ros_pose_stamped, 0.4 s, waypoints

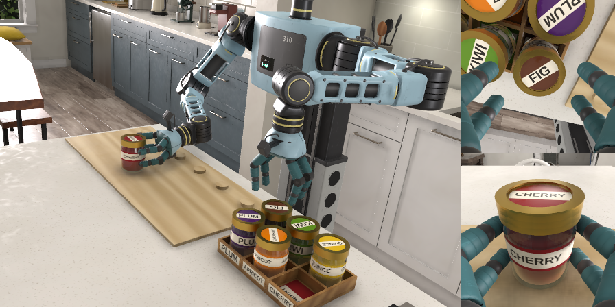R 540 -71 58, 98 6 -16, 6 -100 0, 58, tips 19 -36 131, 19 39 131, -19 38 131, -19 -35 131. L 450 401 144, 0 1 -100, 27 -96 0, 72, tips 19 44 131, 19 -44 131, -19 -43 131, -19 43 131. Base. Camera 1081 1022 576, -58 -72 -38, -80 59 9
right_pose: {position: {x: 0.5401, y: -0.0714, z: 0.0578}, orientation: {x: -0.762, y: -0.022, z: -0.647, w: 0.021}}
right_gripper: {position: 0.0583}
right_thumb: {thumb_x: 0.0187, thumb_y: -0.0356, thumb_z: 0.1306}
right_index: {index_x: 0.0186, index_y: 0.0389, index_z: 0.1312}
right_middle: {middle_x: -0.0186, middle_y: 0.0385, middle_z: 0.1311}
right_ring: {ring_x: -0.0186, ring_y: -0.0354, ring_z: 0.1310}
left_pose: {position: {x: 0.4503, y: 0.4008, z: 0.1435}, orientation: {x: -0.990, y: -0.138, z: -0.003, w: 0.003}}
left_gripper: {position: 0.0717}
left_thumb: {thumb_x: 0.0186, thumb_y: 0.0437, thumb_z: 0.1312}
left_index: {index_x: 0.0186, index_y: -0.0442, index_z: 0.1312}
left_middle: {middle_x: -0.0186, middle_y: -0.0432, middle_z: 0.1308}
left_ring: {ring_x: -0.0186, ring_y: 0.0427, ring_z: 0.1311}
base: {forward: 0.0000, left: 0.0000, turn_left: 0.000}

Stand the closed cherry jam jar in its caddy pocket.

right_pose: {position: {x: 0.4942, y: 0.0449, z: 0.0591}, orientation: {x: -0.754, y: -0.100, z: -0.643, w: 0.090}}
right_gripper: {position: 0.0439}
right_thumb: {thumb_x: 0.0187, thumb_y: -0.0137, thumb_z: 0.1259}
right_index: {index_x: 0.0186, index_y: 0.0035, index_z: 0.1222}
right_middle: {middle_x: -0.0186, middle_y: 0.0032, middle_z: 0.1221}
right_ring: {ring_x: -0.0186, ring_y: -0.0025, ring_z: 0.1213}
left_pose: {position: {x: 0.4654, y: 0.2586, z: 0.1445}, orientation: {x: -0.925, y: -0.379, z: 0.001, w: 0.000}}
left_gripper: {position: 0.0701}
left_thumb: {thumb_x: 0.0186, thumb_y: 0.0433, thumb_z: 0.1317}
left_index: {index_x: 0.0186, index_y: -0.0436, index_z: 0.1312}
left_middle: {middle_x: -0.0186, middle_y: -0.0431, middle_z: 0.1308}
left_ring: {ring_x: -0.0186, ring_y: 0.0434, ring_z: 0.1311}
base: {forward: 0.0000, left: -0.0005, turn_left: 0.000}
